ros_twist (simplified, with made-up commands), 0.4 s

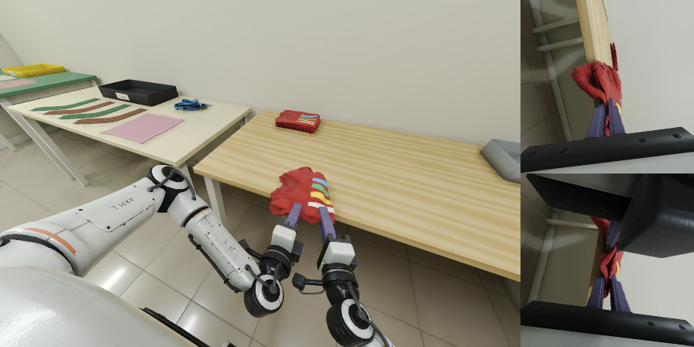R 523 -2 16, 95 31 -8, 8 2 100, 13. L 504 72 20, 99 -1 -14, 14 0 99, 8. Base. Head 24 40. Camera 148 35 448, 70 31 -64, 41 -91 0

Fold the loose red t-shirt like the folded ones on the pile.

right_twist: {linear: {x: -0.002, y: -0.015, z: 0.000}, angular: {x: 0.00, y: 0.00, z: -0.03}}
right_gripper: {position: 0.012}
left_twist: {linear: {x: 0.000, y: 0.000, z: 0.000}, angular: {x: 0.00, y: 0.00, z: 0.00}}
left_gripper: {position: 0.005}
cmd_vel: {linear: {x: 0.000, y: 0.000}, angular: {z: 0.000}}
head: {pan: 0.00, tilt: 0.00}
